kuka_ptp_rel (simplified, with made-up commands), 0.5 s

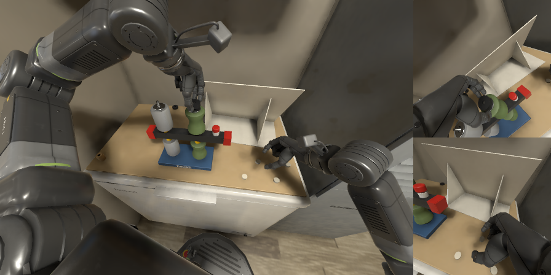R joints 43 30 -34 126 51 -84 55, 420 -40 959, -13 49 -87, 97 26 0, 32, tips 16 15 124, 15 79 125, 6 43 74, -10 40 66, -22 39 59. L joints 115 55 -72 127 85 -103 76, 388 204 1142, 0 0 -100, -99 -12 0, 38, tips 16 -20 124, 24 -73 125, 6 -74 126, -10 -40 65, -22 -39 59. Torso joints 268. Base. Head 23 44. Camera 97 34 1357, 62 29 -73, 40 -92 -2

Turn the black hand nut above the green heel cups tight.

R: GRIP(31.7)
L: PTP_REL {A1 -1.54, A2 2.24, A3 1.77, A4 -0.39, A5 1.64, A6 3.98, A7 -8.36}
L: GRIP(15.6)
L: SET_thumb({thumb_x 0.1, thumb_y -6.3, thumb_z -0.9})
L: SET_index({index_x -0.8, index_y 5.1, index_z -0.8})
L: SET_middle({middle_x 0.0, middle_y 6.5, middle_z -1.5})
